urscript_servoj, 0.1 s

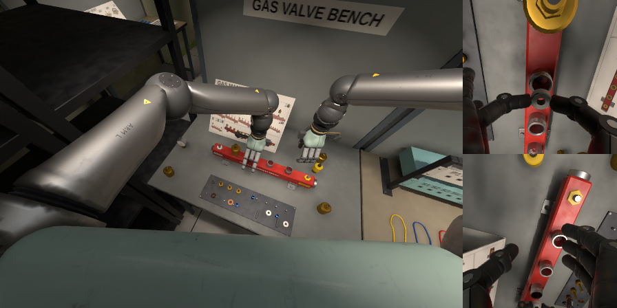R joints 109 44 -131 103 -61 8 -35, 517 -291 178, -1 1 -100, -100 -2 1, 55, tips 0 -37 144, 23 35 146, 0 36 147, -23 36 147. L joints 87 -9 -112 64 -68 7 -36, 536 -89 120, 1 -1 -100, 94 -35 1, 20, tips 0 20 129, 23 -85 142, 0 -17 130, -23 -82 143. Torso joints 900. Base. Head 2 57. Camera 126 0 753, 54 3 -84, 4 -100 0
servoj([1.9050, 0.7729, -2.2798, 1.7995, -1.0573, 0.1360, -0.6122]) # right
rq_move(143) # right
set_thumb([0.000, -0.037, 0.144]) # right
set_index([0.023, 0.035, 0.146]) # right
set_middle([0.000, 0.036, 0.147]) # right
set_ring([-0.023, 0.036, 0.147]) # right
servoj([1.5252, -0.1529, -1.9588, 1.1167, -1.1936, 0.1146, -0.6229]) # left
rq_move(216) # left
set_thumb([0.000, 0.020, 0.129]) # left
set_index([0.023, -0.085, 0.142]) # left
set_middle([0.000, -0.017, 0.130]) # left
set_ring([-0.023, -0.082, 0.143]) # left
set_torso([0.900])
set_base([0.000, 0.000, 0.0000])
set_head([0.0435, 0.9954])

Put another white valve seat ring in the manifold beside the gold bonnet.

set_thumb([0.000, -0.038, 0.144]) # right
set_middle([0.000, 0.037, 0.147]) # right
servoj([1.5055, -0.1526, -1.9730, 1.0990, -1.1763, 0.1082, -0.6367]) # left
rq_move(245) # left
set_thumb([0.000, 0.018, 0.127]) # left
set_middle([0.000, -0.012, 0.129]) # left
